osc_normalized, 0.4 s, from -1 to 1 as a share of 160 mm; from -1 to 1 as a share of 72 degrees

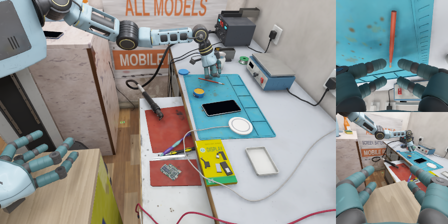R 494 -57 285, -30 93 -21, 93 33 13, 66, tips 19 -41 131, 19 42 131, -19 41 131, -19 -41 131. L 525 671 109, 46 16 -87, -33 94 0, 17, tips 19 16 109, 19 -16 109, -19 -17 109, -19 17 109. Camera 835 -124 637, -43 59 -68, 78 62 4

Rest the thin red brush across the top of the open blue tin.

[0.000, 0.000, 0.000, 0.000, 0.000, 0.000, -0.19, 0.000, 0.000, 0.000, 0.000, 0.000, 0.000, 0.000, 0.000, 0.000, 0.000, 0.000, 0.000, 0.001, -0.002, -0.097, -0.001, 0.001, -0.005, 0.71, 0.000, 0.000, 0.000, 0.000, 0.000, 0.000, 0.000, 0.000, 0.000, 0.000, 0.000, 0.000]
